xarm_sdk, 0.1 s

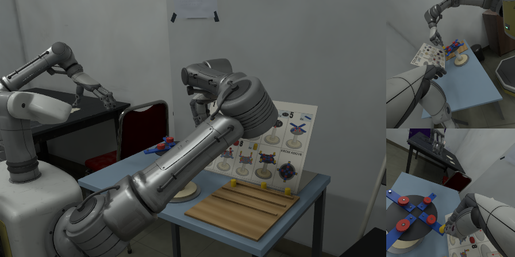R 632 -8 210, 0 0 -100, 42 91 0, 0, tips 17 41 135, 19 54 135, 7 47 76, -11 44 68. L 509 448 235, 0 0 -100, -36 93 0, 104, tips 6 35 118, 25 -136 118, 7 -137 118, -12 -138 114. Base. Camera -252 -830 611, 68 66 -31, 68 -73 -5
right.set_servo_cartesian([631.7, -7.8, 210.3, 180.0, -0.2, 155.2])
right.set_gripper_position(0)
right.move_thumb(16.9, 41.1, 134.9)
right.move_index(18.8, 53.5, 135.0)
right.move_middle(6.9, 46.7, 76.3)
right.move_ring(-10.6, 43.9, 67.8)
left.set_servo_cartesian([509.3, 448.4, 234.8, -179.8, -0.2, -159.0])
left.set_gripper_position(850)
left.move_thumb(6.1, 35.2, 117.5)
left.move_index(24.5, -136.1, 117.8)
left.move_middle(6.7, -136.8, 118.3)
left.move_ring(-11.6, -137.6, 114.0)
base.move(0.0, 0.0, 0.0)

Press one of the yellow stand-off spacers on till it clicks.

right.set_servo_cartesian([631.5, -8.3, 203.4, 180.0, -0.2, 155.2])
right.move_thumb(18.2, 45.6, 133.5)
right.move_index(18.4, 55.4, 135.3)
right.move_middle(6.4, 46.8, 77.6)
right.move_ring(-10.6, 43.9, 69.8)
left.set_servo_cartesian([509.3, 448.2, 234.8, -179.9, -0.2, -159.0])
left.move_thumb(5.8, 35.1, 117.5)
left.move_middle(6.6, -136.9, 118.2)
left.move_ring(-11.6, -137.6, 114.1)
